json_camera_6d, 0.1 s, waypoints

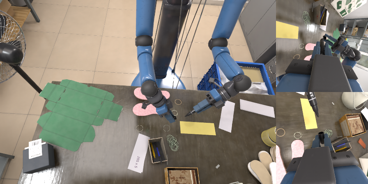R 174 137 870, 55 68 48, -8 61 -79, 18. L 294 85 826, -75 56 35, -62 -40 -68, 16. Base. Camera 973, 5 -47 -88
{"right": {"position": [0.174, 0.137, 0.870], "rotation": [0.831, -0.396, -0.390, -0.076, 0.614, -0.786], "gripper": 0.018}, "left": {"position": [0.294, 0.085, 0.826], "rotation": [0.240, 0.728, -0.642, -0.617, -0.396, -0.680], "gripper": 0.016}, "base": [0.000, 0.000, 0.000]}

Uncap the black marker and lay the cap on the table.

{"right": {"position": [0.155, 0.141, 0.883], "rotation": [0.905, -0.161, -0.393, -0.175, 0.702, -0.690], "gripper": 0.000}, "left": {"position": [0.294, 0.086, 0.826], "rotation": [0.241, 0.728, -0.642, -0.616, -0.396, -0.681], "gripper": 0.000}, "base": [0.000, 0.000, 0.000]}
